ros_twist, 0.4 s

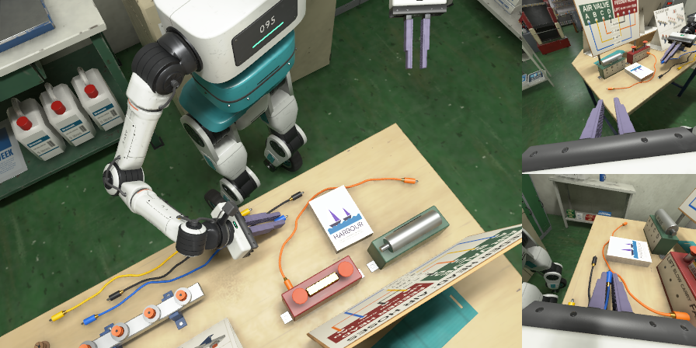R 403 -244 59, 23 74 -63, 96 -29 0, 12. L 402 266 199, 59 -59 -55, -71 -70 -1, 24. Base. Camera 689 -480 1136, -34 25 -91, 70 71 -7

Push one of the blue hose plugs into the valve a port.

right_twist: {linear: {x: 0.172, y: 0.132, z: 0.036}, angular: {x: 0.00, y: 0.00, z: 0.00}}
right_gripper: {position: 0.000}
left_twist: {linear: {x: 0.000, y: 0.000, z: 0.000}, angular: {x: 0.00, y: 0.00, z: 0.00}}
left_gripper: {position: 0.024}
cmd_vel: {linear: {x: 0.000, y: 0.000}, angular: {z: 0.000}}
